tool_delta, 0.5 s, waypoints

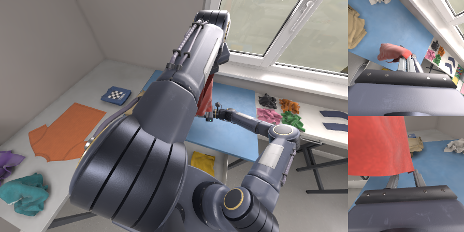R 162 688 493, -93 25 27, 28 0 96, 40. L 148 295 420, 29 82 49, 92 -38 9, 2. Base. Camera 1555, 0 83 56, 100 0 0

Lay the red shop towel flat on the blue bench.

R499500499500500500480 L500500500500500500502 B500500500
